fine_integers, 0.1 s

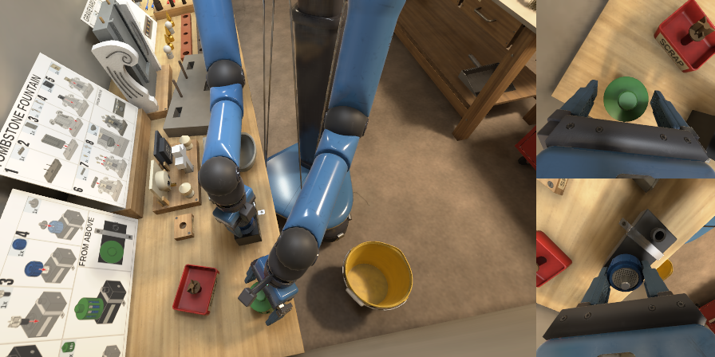R 520 101 880, 0 0 -100, -100 -1 0, 55. L 648 233 844, 43 -22 -88, -47 -88 0, 94. Base. Camera 673 367 1518, -39 -37 -84, -52 84 -13
52000,10128,88045,22368,-22059,3,5504,64803,23286,84362,28478,-7091,7298,9379,0,0,0

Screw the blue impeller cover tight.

51995,10026,87840,16715,-26596,2,4507,65306,22988,83380,28482,-7090,7315,5379,7,-3,1
